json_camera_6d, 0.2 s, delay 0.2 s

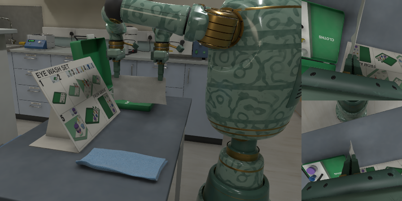R 44 -101 1123, -3 96 29, -23 27 -94, 3. L -155 -117 1157, -2 95 30, -21 29 -93, 3. Base. Camera 1249, 3 -95 -30
{"right": {"position": [0.044, -0.101, 1.123], "rotation": [0.974, 0.095, -0.208, -0.226, 0.272, -0.935], "gripper": 0.003}, "left": {"position": [-0.155, -0.117, 1.157], "rotation": [0.977, 0.087, -0.197, -0.214, 0.286, -0.934], "gripper": 0.003}, "base": [0.000, 0.000, 0.000]}

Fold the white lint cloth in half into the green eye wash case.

{"right": {"position": [0.044, -0.101, 1.123], "rotation": [0.974, 0.094, -0.208, -0.226, 0.272, -0.935], "gripper": 0.006}, "left": {"position": [-0.155, -0.117, 1.157], "rotation": [0.977, 0.088, -0.196, -0.214, 0.286, -0.934], "gripper": 0.005}, "base": [0.040, -0.037, -0.046]}
